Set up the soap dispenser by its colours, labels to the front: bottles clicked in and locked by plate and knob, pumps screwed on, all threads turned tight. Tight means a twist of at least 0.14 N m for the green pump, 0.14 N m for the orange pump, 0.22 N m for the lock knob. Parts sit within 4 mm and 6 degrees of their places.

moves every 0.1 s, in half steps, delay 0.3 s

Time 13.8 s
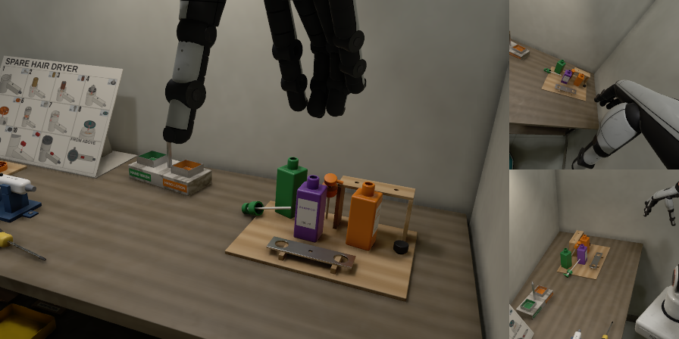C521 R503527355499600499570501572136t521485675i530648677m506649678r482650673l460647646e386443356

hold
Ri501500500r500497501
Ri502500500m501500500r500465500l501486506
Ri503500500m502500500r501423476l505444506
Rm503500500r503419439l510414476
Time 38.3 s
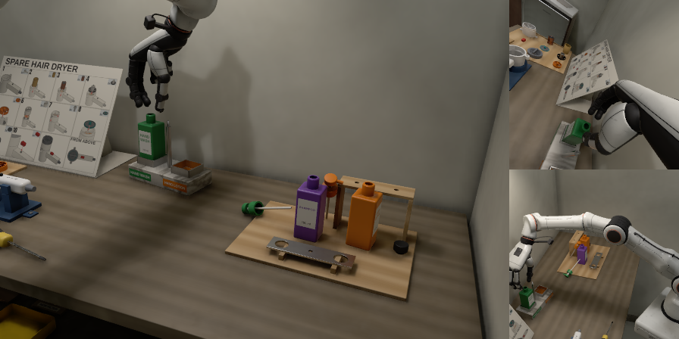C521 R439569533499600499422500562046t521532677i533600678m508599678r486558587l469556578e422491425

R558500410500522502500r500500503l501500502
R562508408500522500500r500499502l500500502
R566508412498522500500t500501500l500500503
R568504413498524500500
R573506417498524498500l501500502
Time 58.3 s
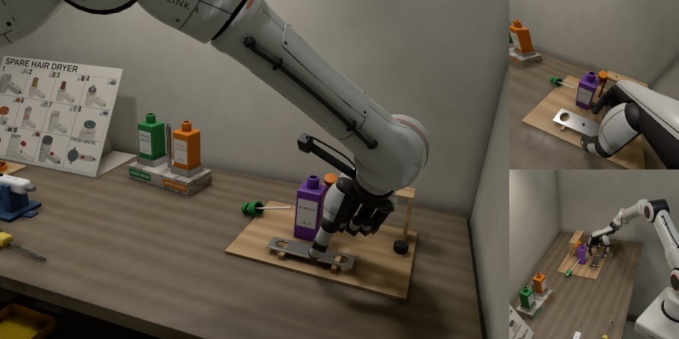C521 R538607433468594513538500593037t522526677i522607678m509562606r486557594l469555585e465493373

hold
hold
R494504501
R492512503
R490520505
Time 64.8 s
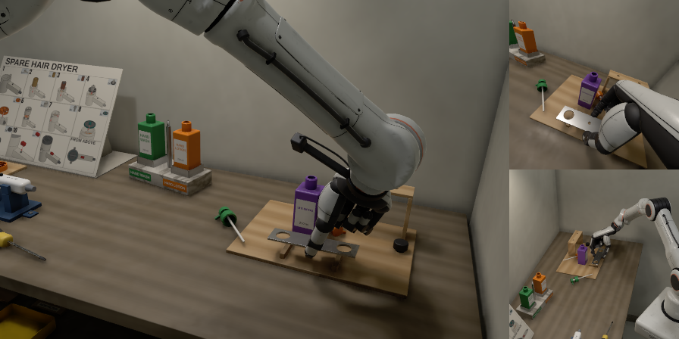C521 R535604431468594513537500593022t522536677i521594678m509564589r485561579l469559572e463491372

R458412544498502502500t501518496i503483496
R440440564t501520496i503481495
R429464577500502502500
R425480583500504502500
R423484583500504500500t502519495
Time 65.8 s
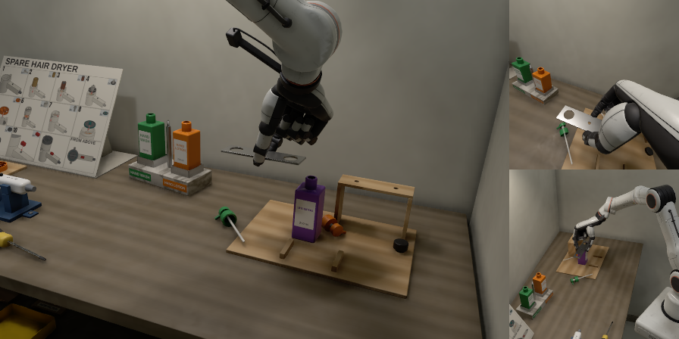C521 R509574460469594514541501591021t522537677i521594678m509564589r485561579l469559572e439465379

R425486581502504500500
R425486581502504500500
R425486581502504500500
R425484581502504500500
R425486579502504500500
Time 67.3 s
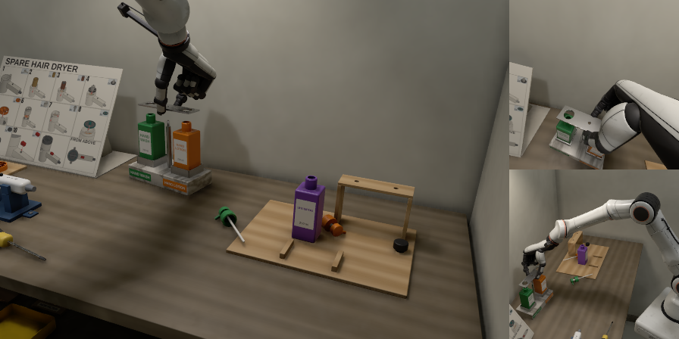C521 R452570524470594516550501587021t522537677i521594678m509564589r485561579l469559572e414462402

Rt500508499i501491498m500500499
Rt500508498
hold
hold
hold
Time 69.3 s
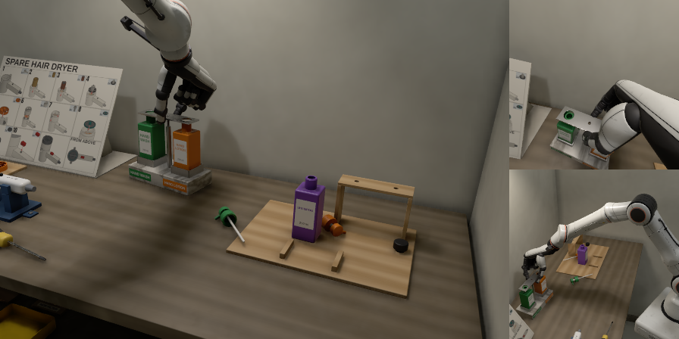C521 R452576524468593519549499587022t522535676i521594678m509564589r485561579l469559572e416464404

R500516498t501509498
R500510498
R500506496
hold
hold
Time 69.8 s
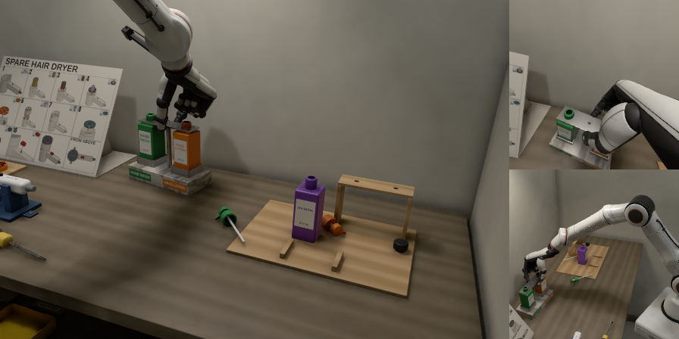C521 R453581524468593519549499587022t522536677i521594678m509564589r485561579l469559572e417466406

hold
Rt500504499i500495499
R500496498t500499500i500499500
Ri500501500
Rt500499500i500502500
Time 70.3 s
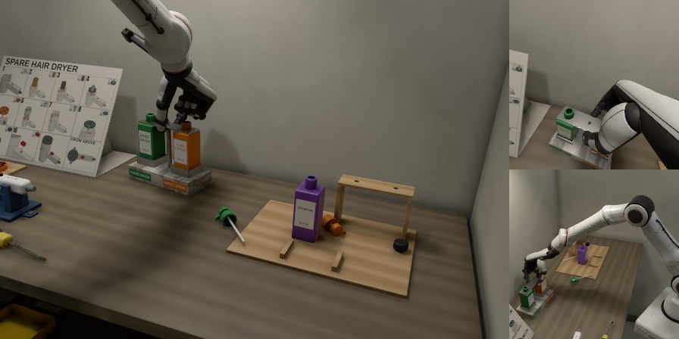C521 R453581524468593519549499587022t522536676i521594678m509564589r485561579l469559572e417466406

Rt500498500i500502500
Rt500497500i500503500
Rt500494500i500508500m500499506r500498505l501498505
Rt500496500m500499508
Rm500500508r500497509l501497508
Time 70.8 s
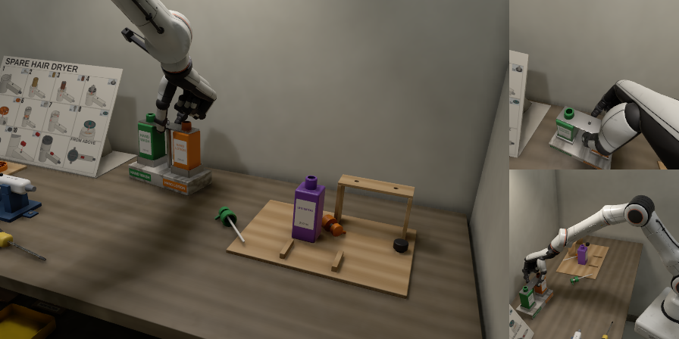C521 R453581524468593519549499587026t522533676i521597678m509564589r485561579l469559572e417466406

Rm500500508r500499506l500499505
Rm500499507r500500505l500500504
R500496496m500498505r500500503l501500502
R502494496m499500503r500500503l501499503
R504490496l501500502
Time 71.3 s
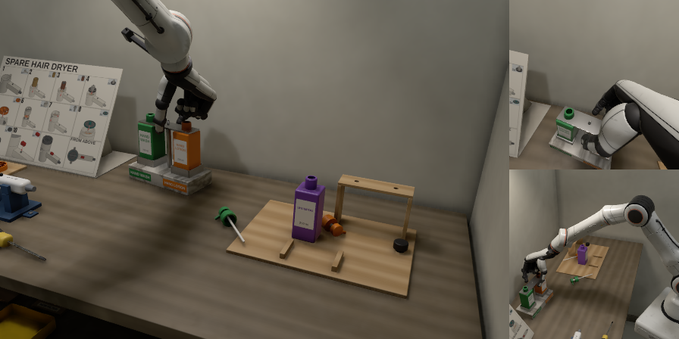C521 R453581524468593519549499587034t522528676i521605678m509563601r486558589l469556581e417466406

R505482493r500499502l501500502
R509472491m500500501
R511464489r500499501
R513460491
R509450491
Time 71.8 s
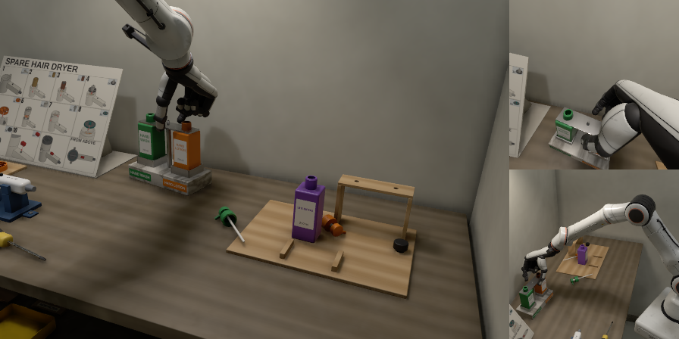C521 R453579523468593519549499587034t522528676i521605678m508562605r486558593l470556584e417465405

R504432496
R500428498
R500448496
R500474496
hold
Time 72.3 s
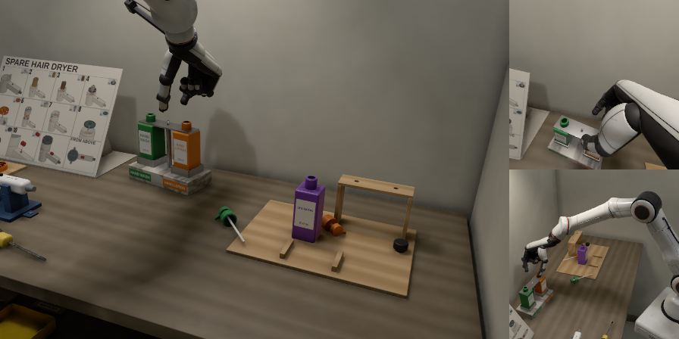C521 R456564522468593520550499587034t522528676i521605678m509562605r486557593l470556585e415461400

R500496498
R500498498
hold
B501496500
B506484500
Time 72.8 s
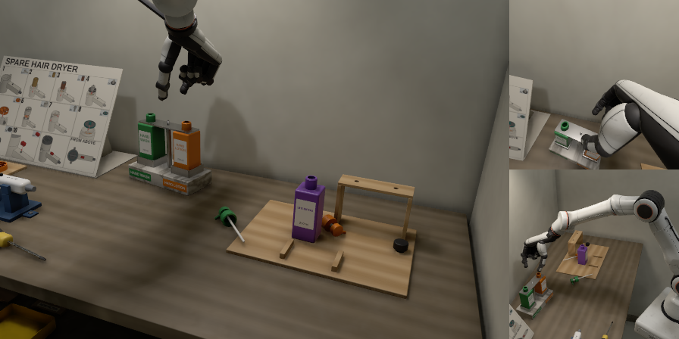C521 R456559522468593519549499587034t522528676i521605678m509562605r486557593l470556585e414460398

B511469501
B514459501
B514460500
B511469500
B505485500
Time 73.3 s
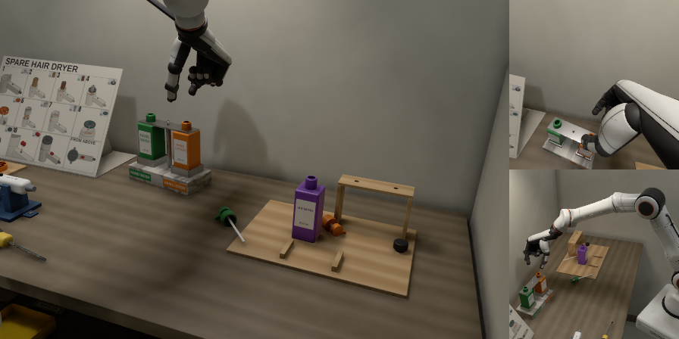C521 R464559518468593519549499587034t522528676i521605678m509562605r486557593l470556585e420460395

hold
hold
hold
hold
hold
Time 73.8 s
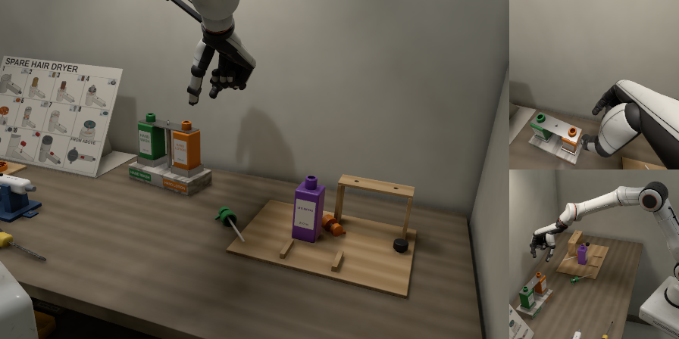C521 R475559513467593519549499587034t522528676i521605678m509562605r486557593l470556585e433460389

hold
hold
hold
Rt499498501i501504501m500500504
Rt499486502i503517502m499502522
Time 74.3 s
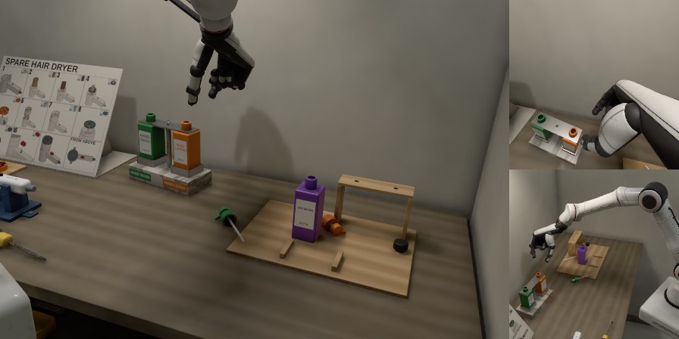C521 R475559513468593519549499587034t522528676i521605678m509562605r486557593l470556585e433460389

Rt499470501i507531501m498527554
Rt501466499i507531499m497561564
Rt501471497i509523497m501575545
Ri506512497
Rm503530500
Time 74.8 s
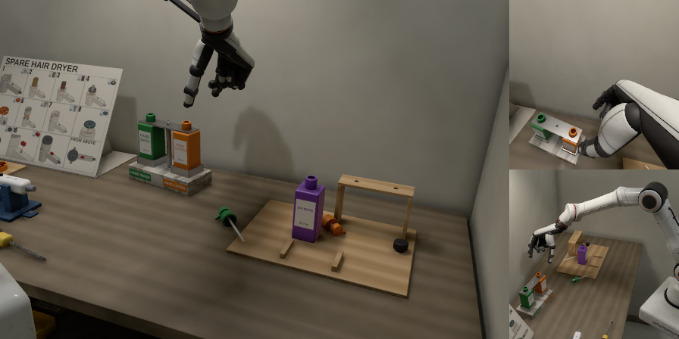C521 R475559513468593519549499587076t521506679i526631680m507575649r486557593l470556585e433460389

Rm501513498
hold
hold
hold
hold
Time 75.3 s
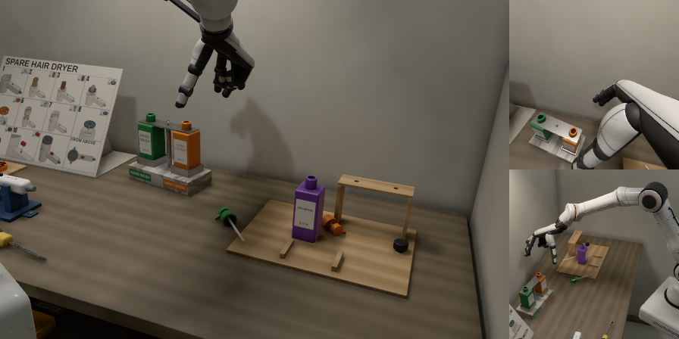C521 R475559513468593519549499587136t522484675i533645678m509648678r486557593l470556585e433460389

hold
hold
hold
R500480498t500507502i501500500m500498500
R500460496t500513502i500495500m500492500
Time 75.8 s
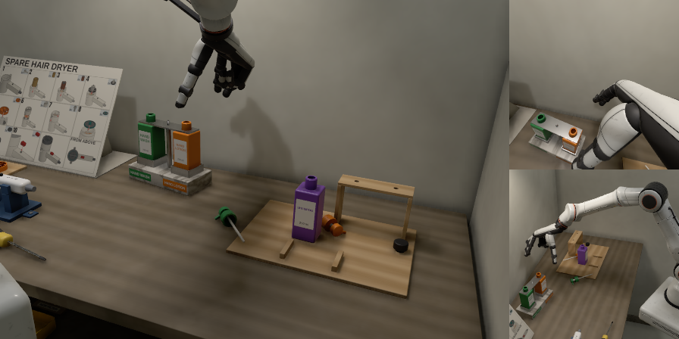C521 R475559513468593519549499587136t522484675i533645678m509649678r486557593l470556585e433460389

R500434496t499517501i500490500m500487500
R500414496m500487500
R500394498t500510500m500487501
R500390496t500511500i500495499m500488500
R499388492t500514500i500490499m500488500
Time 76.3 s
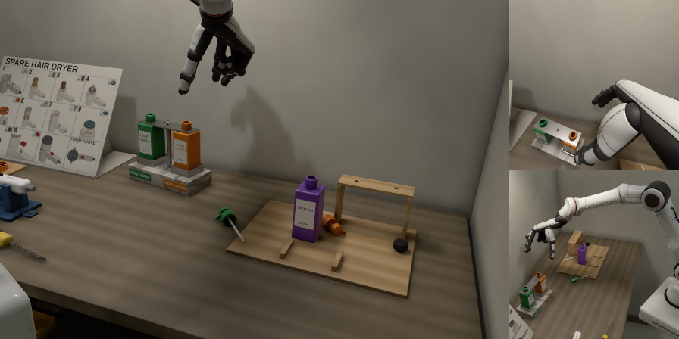C521 R475549513468593520550499587115t521500677i533635680m509638678r486557594l470556585e431458387

R500394482498502500500t500511500i500490500m500488500
R506420451494510501500t500510500i500489500m500488500
R509456421490518499500t500509500i500488500m500488500
R511502405488522499500t500508500i500489500m500488500
R513538402486524499500t500508500i500488500m500489500
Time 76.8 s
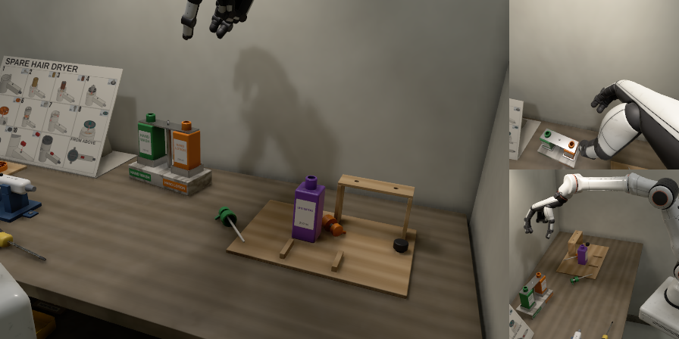C521 R475520511468593519551500586082t521517677i533624678m509618678r486557594l470556585e428454381

R517558406486524497500t500507500i500488500m500495500
R521564406486524497500t500502500i500495500m500497500
R528566409486522497500t500503500i500495500
R536566414486522495500i500499500m500497500
R543568420488524495500t500501500i500498500m500499500
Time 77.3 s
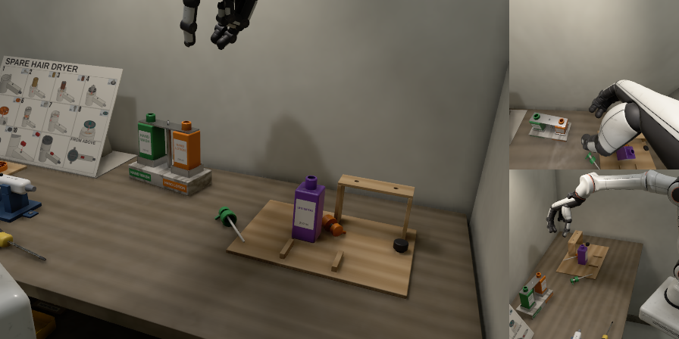C521 R479526486474595516569507572052t521530677i533604678m509603678r486557594l470556585e419447365

R549570425488524495500t500501500i500499500
R554572431488524495500
R558570434488524495500
R565570440489522493500
R571572445489522493500
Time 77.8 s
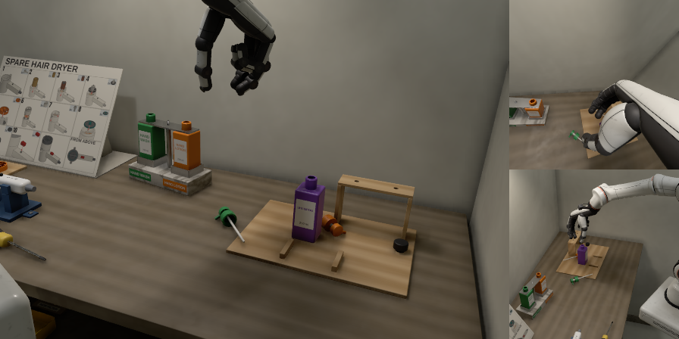C521 R491544464480597512584511553048t521531677i533602678m509601678r486557594l470556585e416445359

R574572451491522493500
R578570457491520493500
R581568464491518491500
R586566470493518491500
R588566476495518492500
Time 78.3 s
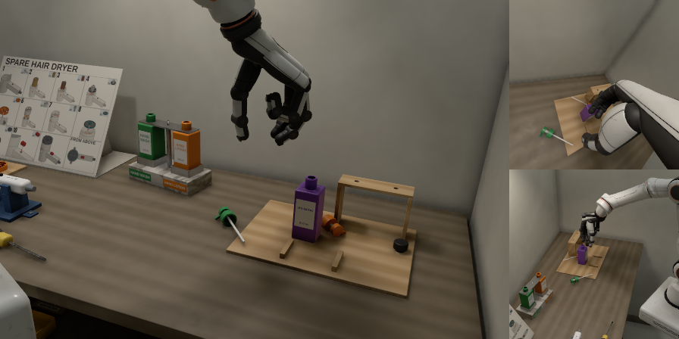C521 R510563449486599507594511534048t521532677i533601678m509601678r486557594l470556585e423447364

R589562482495516492500
R593562485495514492500
R594560491495514490500
R596556497497514490500
R597554503497512492500
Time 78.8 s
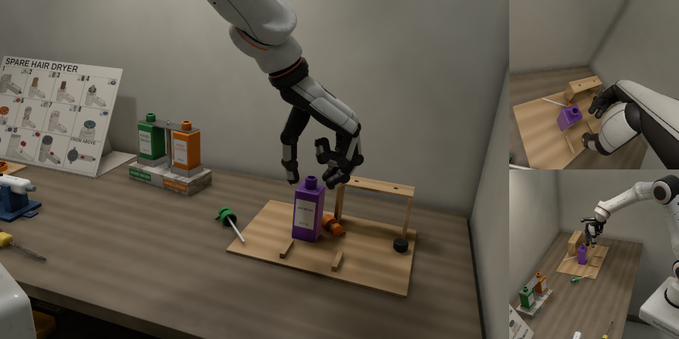C521 R534580443492600503598508518048t521532677i533601678m509601678r486557594l470556585e439455374

R597554507497510494500
R595552509497510492500
R587546508499510492500
R575540507499508494500
R553532505499504494500
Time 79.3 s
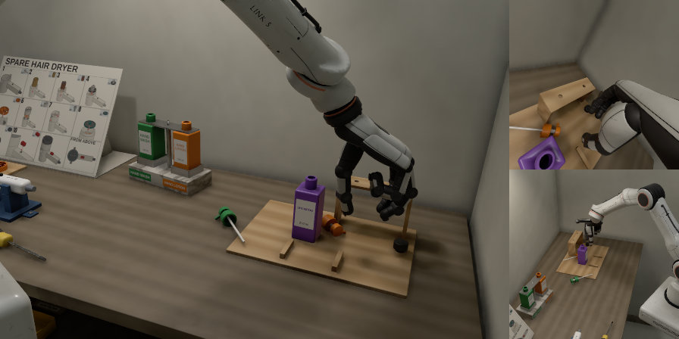C521 R561595444496600501600504507048t521532677i533601678m509601678r486557594l470556585e458472384

R528526503
R510514501502502496500
hold
R498500500500500498500
hold
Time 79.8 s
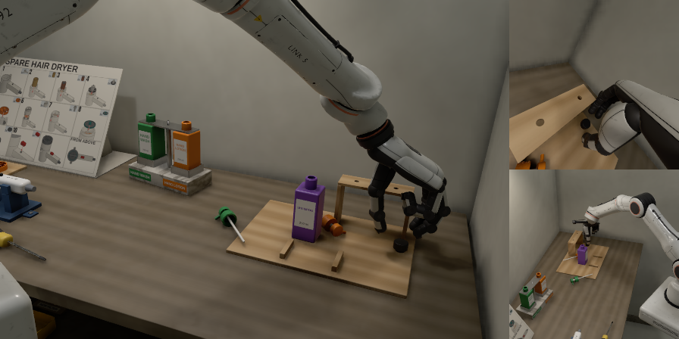C521 R577604446499600500600501502048t521532677i533601678m509601678r486557594l470556585e469488389

hold
hold
hold
hold
hold
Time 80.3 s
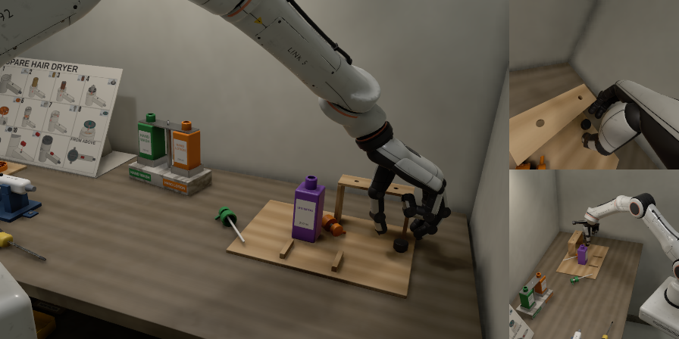C521 R577605446500600500600500501048t521532677i533601678m509601678r486557594l470556585e470488390

R498498500
hold
hold
hold
R504498500
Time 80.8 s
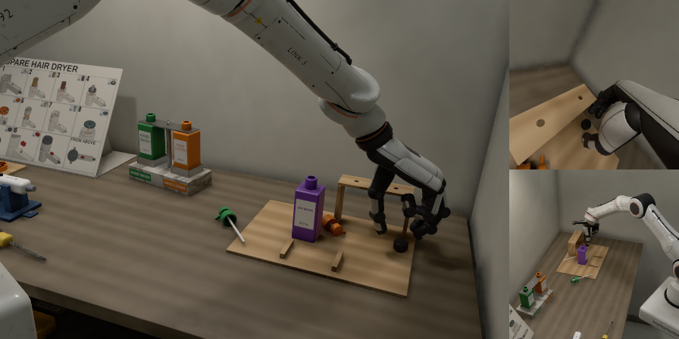C521 R577605446500600500600500501048t521532677i533601678m509601678r486557594l470556585e470488390

R508500501500498500500
R506514499
R500528498
R498530498
R500524500
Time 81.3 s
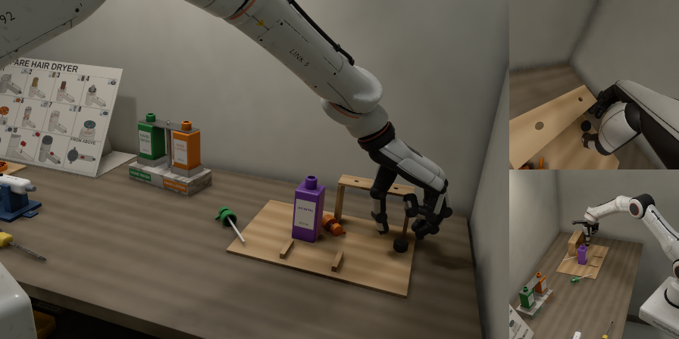C521 R578605446500600500600500502048t521532677i533601678m509601678r486557594l470556585e470489390

R500516500
R498510498
R498502498
hold
hold
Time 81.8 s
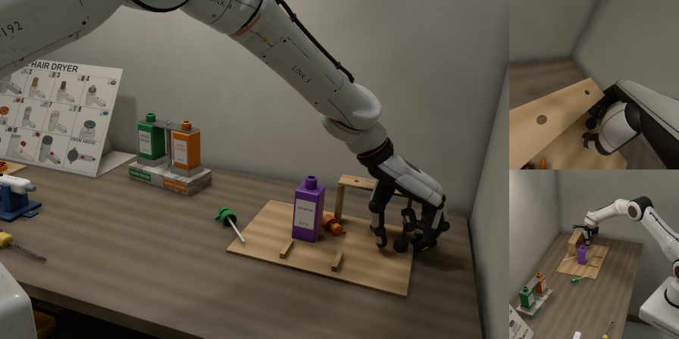C521 R578613446500600500600500502048t521532677i533601678m509601678r486557594l470556585e472493391

hold
Rt500505500i500495500m500495500
hold
Rt500505500i500495500m500495500
Rt500505500i500495500m500495500
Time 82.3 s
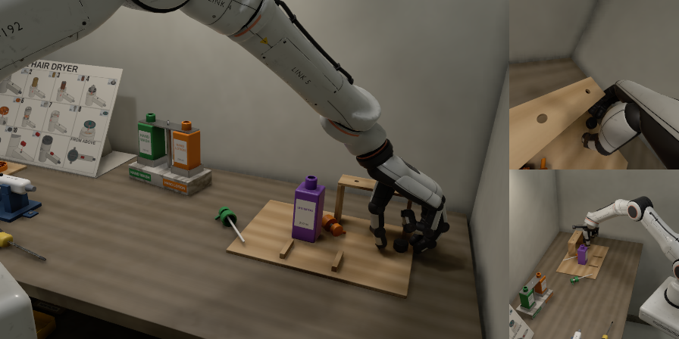C521 R578613446500600500600500502048t521532677i533601678m509601678r486557594l470556585e472494391

Rt500505500i500495500m500495500
Rt500505500i500494500m500495500
Rt500505500i500494500m500495500
Rt500505500i500494500m500495500
Rt500505500i500494500m500495500
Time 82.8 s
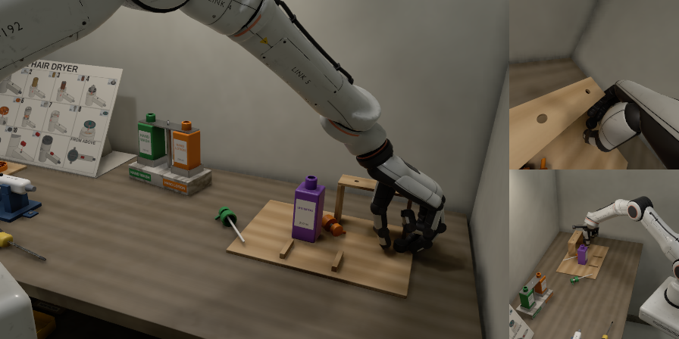C521 R578613446500600500600500502030t522541677i533592678m509592678r486557594l470556585e472494391

Rt499500500i500494500m500499500
Rt500504499i500498499m500498499
Rt501509497i499498498m500497498r500501497l500500497
Rt501513496i499497498m500496498r500500496l501500496
Rt501511497r500500496l501501496
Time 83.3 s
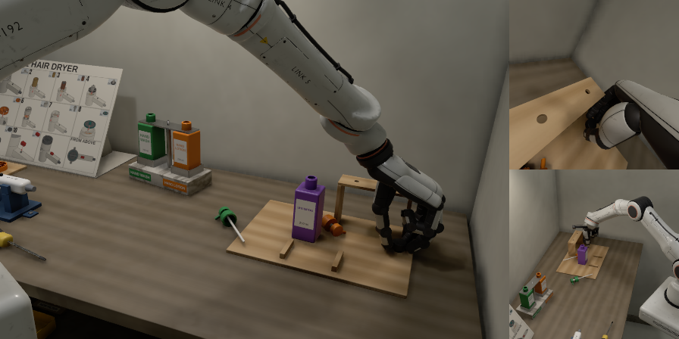C521 R578613446500600500600500502021t521543677i534585679m509587679r486557594l470556585e472494391

Ri499494499m500495498r500500496l501501496
Rr500500496l501501496
Rr500501496
Rr500501496l500501497
hold
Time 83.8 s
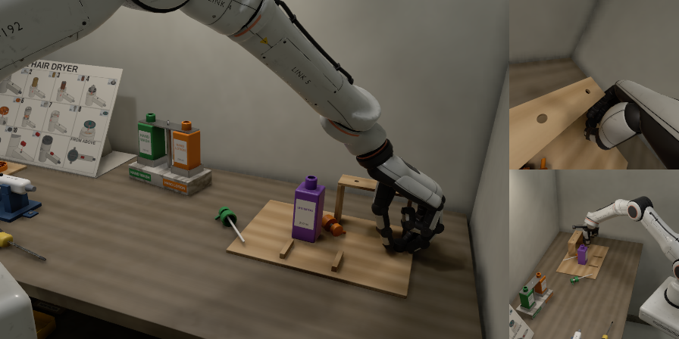C521 R578613446500600500600500502019t522546676i534586678m509587678r486557588l470557579e472494391

Rr500501496l500501497
hold
Rr499501497l500501498
hold
Rr499502499l500501499
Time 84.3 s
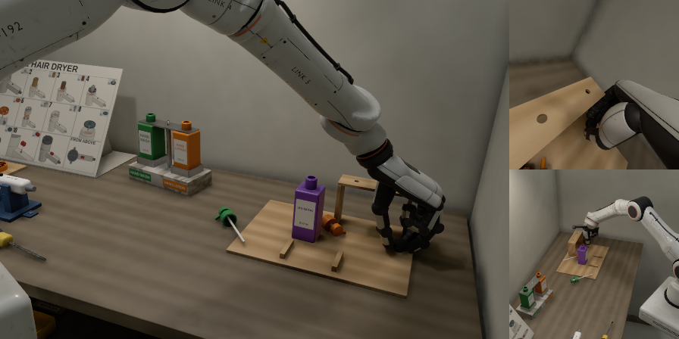C521 R578613446500600500600500502019t522546676i533586679m509587678r486558582l470558574e472494391

hold
hold
R498490498
R498472498
R500448500
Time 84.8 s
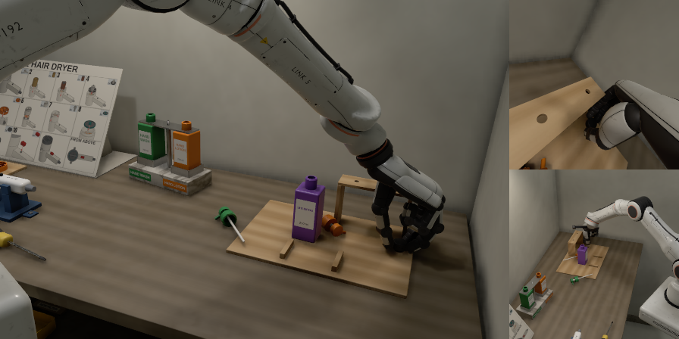C521 R578613446500600500600500502019t522546676i533586679m509587678r485560580l469560573e472494391

R498426498
R494408499
R486398497498496502500
R466402497494490505500
R437420496491482509500
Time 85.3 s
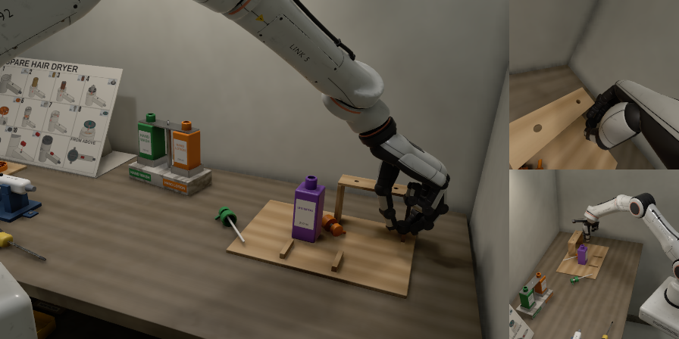C521 R578600446500600500600500502019t522546676i533586679m509587678r485560580l469560573e470488390

R413446496487476511500
R399470495485472513500
R391488496483468514500
R389494498483466516500
R388496502484464518500
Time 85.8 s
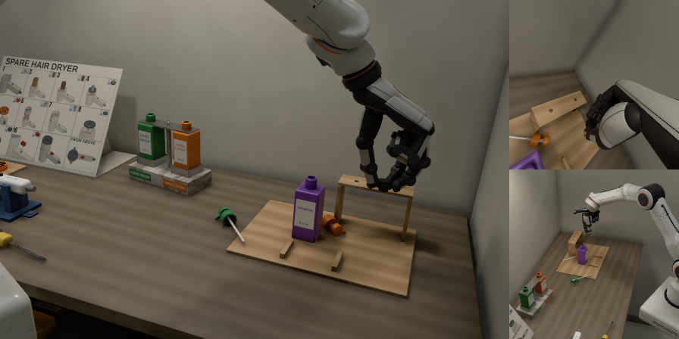C521 R563579445496600492598506517019t522546676i533586679m509587678r485560580l469560573e459472384

R388496508484462518500
R389496514486458517500
R387494520488454519500
R392494526488454519500
R392494532490452519500
